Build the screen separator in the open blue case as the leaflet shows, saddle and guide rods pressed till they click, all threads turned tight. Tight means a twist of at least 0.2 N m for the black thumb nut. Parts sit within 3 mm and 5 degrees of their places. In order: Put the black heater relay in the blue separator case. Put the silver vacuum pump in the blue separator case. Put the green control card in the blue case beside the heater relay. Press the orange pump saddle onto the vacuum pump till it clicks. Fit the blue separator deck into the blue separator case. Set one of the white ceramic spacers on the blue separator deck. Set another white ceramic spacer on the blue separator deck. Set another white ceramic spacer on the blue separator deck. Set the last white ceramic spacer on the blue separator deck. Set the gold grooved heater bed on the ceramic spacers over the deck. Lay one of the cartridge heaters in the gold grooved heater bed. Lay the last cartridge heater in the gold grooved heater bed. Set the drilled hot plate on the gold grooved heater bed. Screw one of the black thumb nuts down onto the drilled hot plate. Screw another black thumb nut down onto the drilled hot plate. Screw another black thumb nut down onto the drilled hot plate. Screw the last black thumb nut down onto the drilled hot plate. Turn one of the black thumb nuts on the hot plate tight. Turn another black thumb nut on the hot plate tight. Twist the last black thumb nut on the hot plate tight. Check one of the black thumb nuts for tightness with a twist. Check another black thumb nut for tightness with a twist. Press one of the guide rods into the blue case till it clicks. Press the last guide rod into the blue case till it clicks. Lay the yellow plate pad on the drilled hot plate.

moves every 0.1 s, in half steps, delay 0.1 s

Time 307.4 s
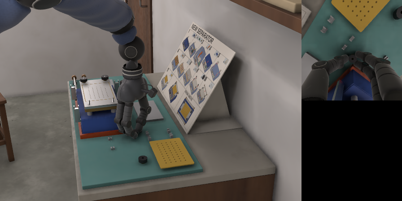C524 R488652542500600500437500422016t500479676i515519678m485517678e450522449

Rt500512496i500492497m500494497
Rt500509497i500493498
Rm500492497
Rt500508497i500493498
hold
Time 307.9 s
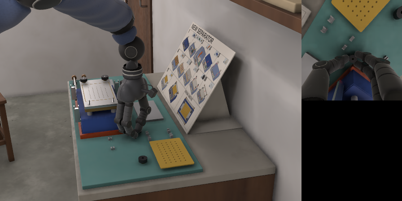C524 R488653542500600500437500422013t500482676i515518678m485517678e450522449

hold
R497480501
R496460501500496500500
R486438504500482500500e478464497
R477424505500464500500e469450498
R466412507500444500500e461442497
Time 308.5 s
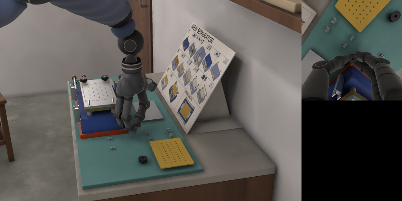C524 R487646542500600500441500419013t500482676i515518678m485516678e447518448

R459412509500432500500e456442498
R455426508500426500500
R455442508500424500500
R454460510499424502500
R454470510499424502500e475466506
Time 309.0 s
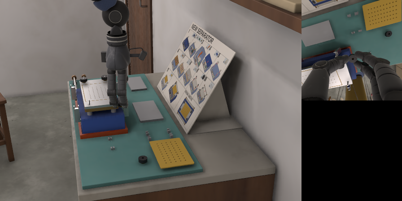C524 R477626543501600500497500400013t500482676i515518678m485516678e436503447

R452480509499424502500
R452484509500424500500
R452492511500422500500
R452496509500422500500e484482505
R452498509500424500500e484482505
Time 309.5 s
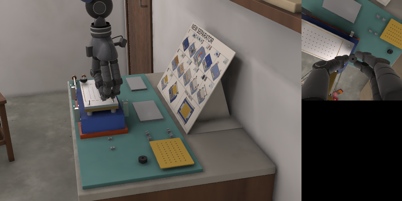C524 R465622545501600500563499422013t500482676i515518678m485516678e430496448

R452496509499424502500e484484503
R455496508499428502500e487486502
R459498507499434502500e489488502
R470502507500454500500e496494501
R484504505502474501500e501502498
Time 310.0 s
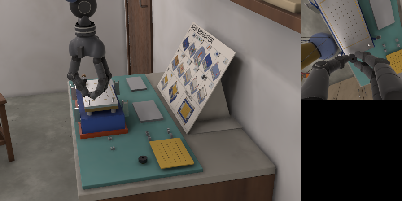C524 R454622547500600499597499477013t500482676i515518678m485516678e425490450

R492504504501488503500
hold
R497498501500500500500
hold
hold
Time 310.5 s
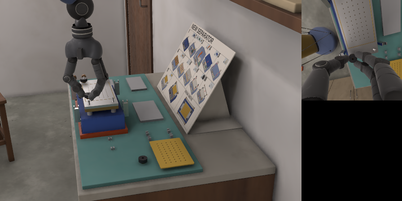C524 R452623548500600500599500490013t500482676i515518678m485516678e425490450

R497500501
R497504501
R497504501
R499504502
R497506501
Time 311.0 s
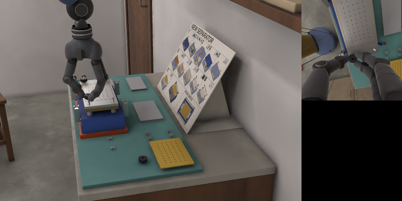C524 R452624547500600500599500490013t500482676i515518678m485516678e425491450

R497508501
R497508501
R497506501
R497506501
R497508501
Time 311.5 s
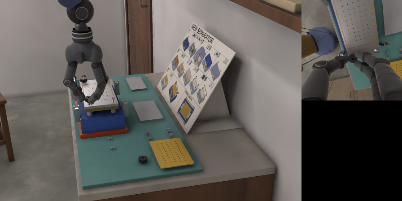C524 R452626547500600500599500490013t500482676i515518678m485516678e427492450

hold
Ri500492497m500494498
hold
hold
R497498503500540500500
R496498505498580499500e513512498
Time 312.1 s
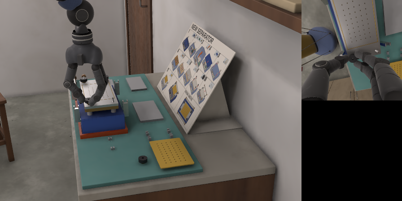C524 R452627547500600500599500490013t500482676i515517678m485516678e427492450

R498498506498598499500
R498498506498600499500e514516496
R499498504500600500500
R499498504500598500500e513518492
R501498503500598500500
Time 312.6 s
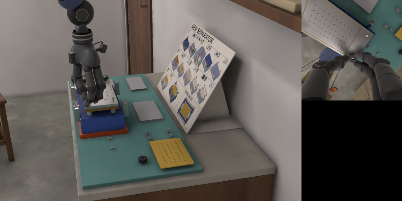C524 R452627548500600499560499420013t500482676i515517678m485517678e431496450

R499498502498600499500e513518494
R499498502500600500500
R499498502500598500500e511518491
R500498500500598500500
R500498500498598499500e513516494
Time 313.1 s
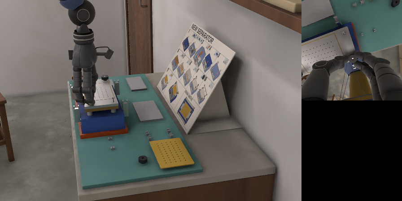C524 R453627548500600500475500403013t500481676i515517677m485516678e433500448

R500498500498600499500
R500498500498600499500e511518491
R499498497500600500500
R499498497500598500500e508516488
R499498497500598500500
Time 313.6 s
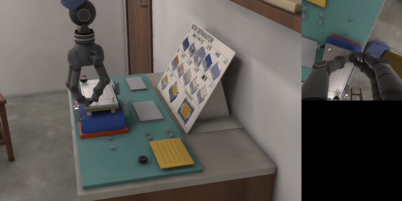C524 R453627548500600500409500460013t500481676i515517677m485516678e436504446

R496498499498600499500e509514493
R496498499498600499500
R496498499498598499500e509516493
R496498499500598500500
R494498498500600500500e508516490
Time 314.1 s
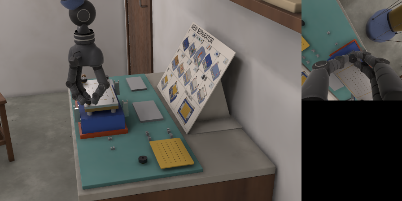C524 R453627547500600500412500547013t500481676i515517677m485516678e438508444

R494500498500600500500
R494498498498598499500e508512494
R494498500498598499500
R494498500498600499500e508512496
R494500500500600500500
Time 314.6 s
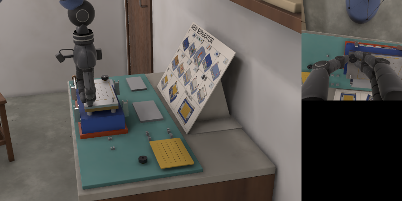C524 R453627547501600500482500598013t500482676i515517677m485517678e440511442

R493498502500598500500e508514494
R493498502499598502500t500505498i500495498m500495498
R493500502497600501500t500501500i500499500m500499500e509512499
R495500502498598499500t500499500i500501500m500501500
R494498504498566499500t500497500i500502500m500502500
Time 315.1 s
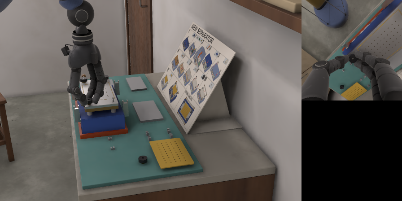C524 R452628547500600500566500575013t500482676i515518678m485517678e442514442

R495500502500528500500t500496500i500503500m500504500
Ri500504500
R497498501t500498500
R497496501500496500500
R499496502500468500500m500501500e496494499
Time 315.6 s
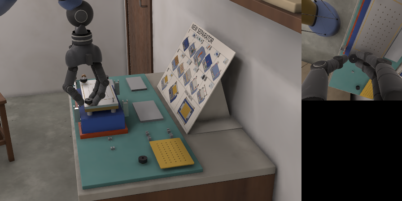C524 R452628547500600499585500552022t500477676i515522678m485521678e443515442

R501496503500430500500t500499500m500502500
R501496503500408500500m500501500e494490500
R499498502500402500500
R499496502500402500500t500499500e492490499
R499496502500402500500
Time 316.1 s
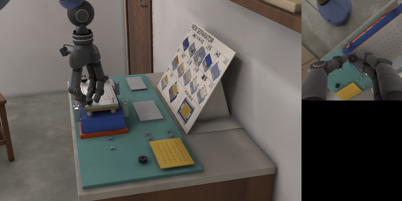C524 R452627547500600499541500591024t500477676i515523678m485523678e442513442

R499496502500402500500e492490499
R499498502500402500500
R499498502500402500500e494490500
R499498502500402500500
R499496504500402500500e494490500
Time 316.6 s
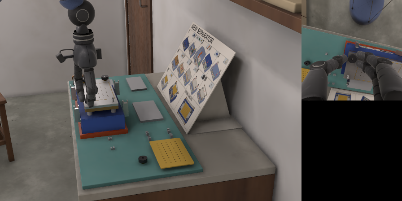C524 R453627547500600499455501589024t500476676i515523678m485523678e440510443

R499498504502402501500
R499498502500402500500e492488499
R499498502500402500500
R498496506500402500500e492486504
R497498503500402500500
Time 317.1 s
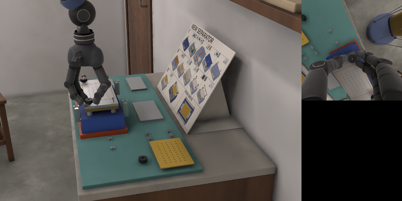C524 R453627547500600499402500520024t500476676i515523678m485523678e438506445

R497498503500402500500e493488502
R497498503502402501500
R497496503502402501500e491488501
R497498501500402500500
R497496503501402498500e490486505
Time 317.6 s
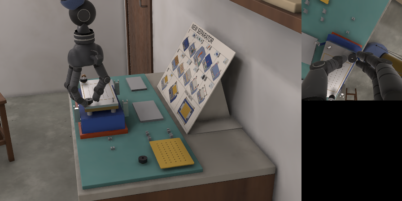C524 R453627548499600500423499437024t500476676i515523678m485523678e435503446

R497498503501402498500
R495498502500402500500e490488503
R495498502500402500500
R495496502502402501500e489486502
R496498501500402500500
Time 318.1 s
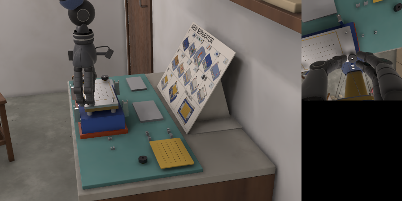C524 R453627548500600499501499400024t500476676i515523678m485523678e433499448

R496498501500402500500
R497498501500402500500e490490503
R498496499500402500500
R496496499500402500500t500502500i500498500m500497499e489486502
R496498501502402501500t500504500i500496500m500494499
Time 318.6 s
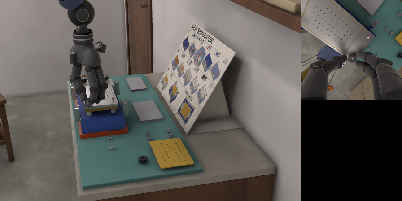C524 R452627548500600499579499438024t500476676i515523678m485523678e430495450

R496498501500402500500e490488505
R496498501500418500500t500504500i500496500m500495500
R496496501500454500500t500504500i500496500m500496500
Rt500504500i500501500m500501500
R497498501500498500500t500501499i500499499m500499499
